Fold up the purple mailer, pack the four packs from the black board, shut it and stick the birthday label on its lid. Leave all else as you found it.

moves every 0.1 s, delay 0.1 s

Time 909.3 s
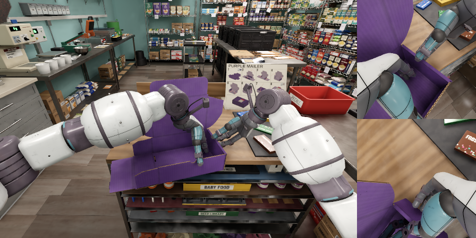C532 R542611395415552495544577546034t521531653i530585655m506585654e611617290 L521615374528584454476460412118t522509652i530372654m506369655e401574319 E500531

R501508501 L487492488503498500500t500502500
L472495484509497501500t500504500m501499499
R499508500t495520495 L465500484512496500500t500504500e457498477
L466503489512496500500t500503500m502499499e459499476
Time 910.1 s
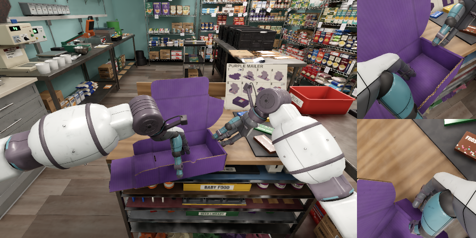C532 R542611395415552495544577546032t520533653i530585655m506585654e611617290 L501616365529593478483482403119t521514652i530372654m506370654e377574304 E500531

R501510503t496516495 L491502518
R501510504t496515496 L491502518
R500509504 L490502518
R500508505t497516496 L490502518t500499500
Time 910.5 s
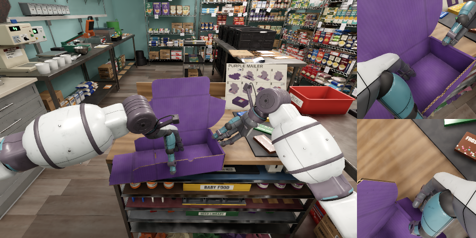C532 R542611395415552495544577546033t520531653i530585655m506585654e611617290 L496616372529593478483483403119t522515652i530372654m506370654e376574304 E500531

R500509505 L490502518
R500509505t498516496 L491502517t499498500
R500509505 L491501517
R500509505t499516496 L491501517e499496501
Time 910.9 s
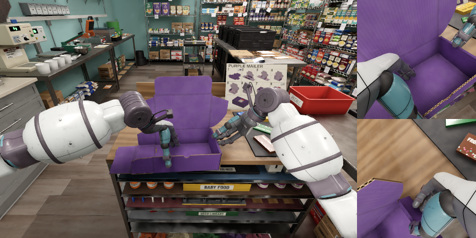C532 R542611397415552495544577546034t519531653i530585655m506585654e610616291 L492616379529593478483483403119t522514651i530372654m506370654e376573304 E500531

Rt500516497 L495502512
hold
R501508502
Rt500517497 L500502501
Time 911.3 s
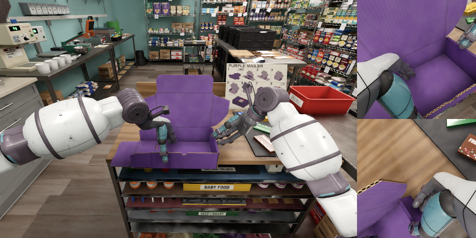C532 R542611397415552495544577546034t520530653i530585655m506585654e610616291 L490616382529593478483483403119t522514651i530372654m506370654e376572304 E500531

Lt499499500
hold
Rt500516496 L500503502t499499500
Lt500499500
Lt500500501
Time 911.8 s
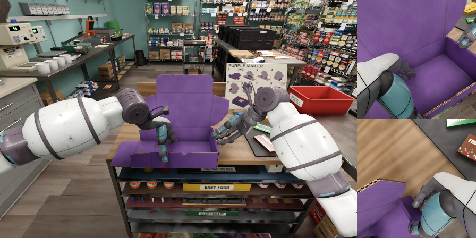C532 R542611397415552495544577546034t521531653i530585655m506585654e610616291 L490616382529593478483483403119t521513651i530372654m506370654e376572304 E500531

hold
Lt501500500
hold
Lt500498499
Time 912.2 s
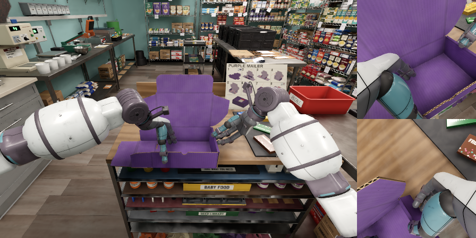C532 R542611398415552495544577546033t522531653i530585655m506585654e610616291 L490616382529593478483483403119t522514652i530372654m506370654e376572304 E500531

Rt498514497
L501502502t500501500
Lt500502501
hold
